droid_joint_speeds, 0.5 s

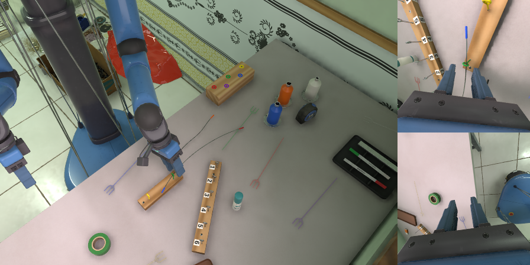R joints 3 -4 130 0 -107 -108, 441 -235 172, 32 -2 -95, -91 -27 -31, 30. L joints -12 9 95 -11 -85 123, 555 158 65, 34 13 -93, -87 -34 -36, 36. Torso joints 725. Base. Camera 1007 18 995, -49 24 -84, 47 89 -1

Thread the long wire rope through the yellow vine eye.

[0.00, 0.00, 0.00, 0.00, 0.00, 0.00, 0.68, -0.02, 0.04, -0.10, 0.03, 0.07, -0.09, 0.62, 0.000, 0.000, 0.000, 0.000]
